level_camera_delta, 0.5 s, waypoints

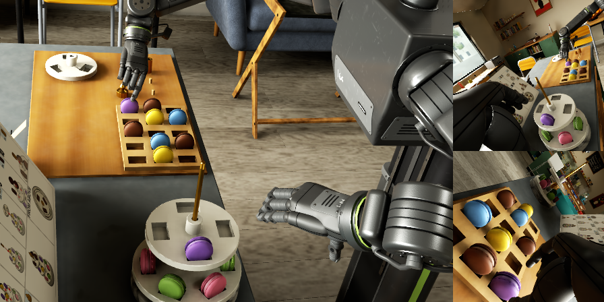R -121 732 1254, -19 98 -11, 23 -6 -97, 29, tips 12 11 105, 13 68 106, 5 37 62, -8 34 55, -18 33 50. L 174 506 575, -4 93 36, 78 25 -57, 81, tips 13 10 103, 18 -89 104, 3 -90 105, -11 -90 102, -24 -88 86. Base. Camera 804, 8 57 82, 99 -14 0

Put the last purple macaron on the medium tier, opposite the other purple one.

R500527498499500500486t500508500i500488500m500500500r500500499l500500499 L500500500 B500500500
